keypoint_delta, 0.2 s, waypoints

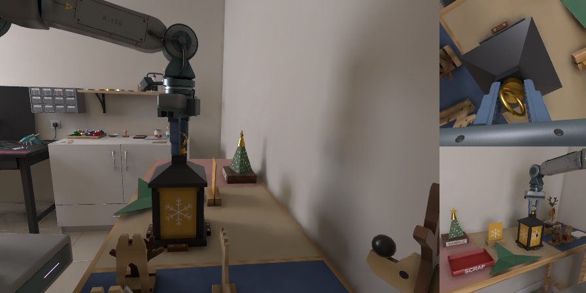R -90 111 520, 0 100 0, 27 0 96, 27. Camera 327, 1 20 98, 100 -3 0

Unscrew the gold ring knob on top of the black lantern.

R501500500479500488517501512
